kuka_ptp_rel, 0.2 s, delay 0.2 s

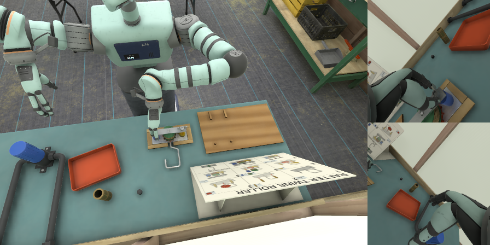R joints 142 99 -86 126 -114 101 -153, 449 -255 1096, 0 0 -100, 100 0 0, 81, tips 13 -10 103, 18 89 104, 3 90 105. L joints 109 50 -79 121 92 -101 125, 505 31 901, 0 0 -100, -100 8 0, 28, tips 15 -23 105, 17 -57 106, 3 -70 105. Torso joints 136. Base. Camera 821 86 1545, -46 9 -88, 16 99 2

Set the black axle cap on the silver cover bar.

L: PTP_REL {A1 -2.85, A2 1.81, A3 2.66, A4 0.20, A5 -1.66, A6 5.51, A7 -11.75}
L: GRIP(13.0)
L: SET_thumb({thumb_x -1.1, thumb_y -0.8, thumb_z 0.0})
